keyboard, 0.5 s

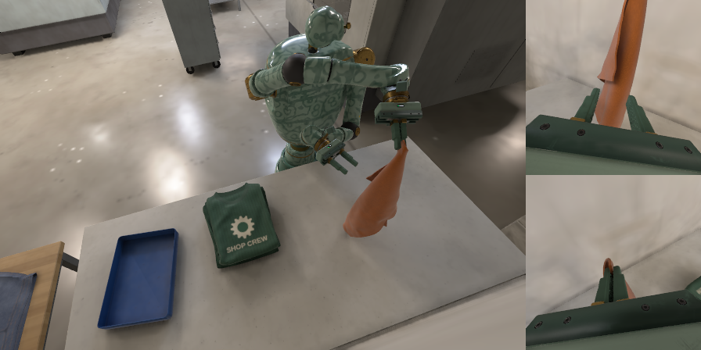R 347 520 484, -7 40 -91, -100 0 8, 3. L 274 740 588, 61 6 -79, -79 1 -61, 47. Base. Camera 1853, -6 79 61, 100 7 0

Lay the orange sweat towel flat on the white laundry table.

L> d27 r2 s37 k1 q2 x8
